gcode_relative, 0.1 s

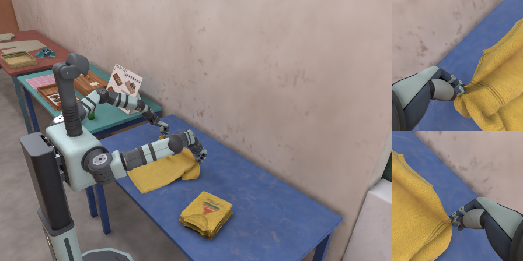R 653 -115 93, -7 20 -98, 100 6 -6, 0, tips 11 42 104, 19 42 105, 4 38 105, -11 38 102. L 652 202 93, -8 -19 -98, -100 6 7, 0, tips 16 -38 104, 19 -46 106, 4 -39 105, -10 -38 102. Base. Camera -313 -1222 1151, 56 65 -51, 76 -64 2

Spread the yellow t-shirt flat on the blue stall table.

T1 G91 G1 X9.5 Y0.4 Z-9.4
T1 M100 (thumb) -0.9 -2.9 4.0
T1 M100 (index) 0.0 2.8 1.9
T1 M100 (middle) 0.1 1.1 1.0
T2 G91 G1 X10.5 Y-0.5 Z-9.6
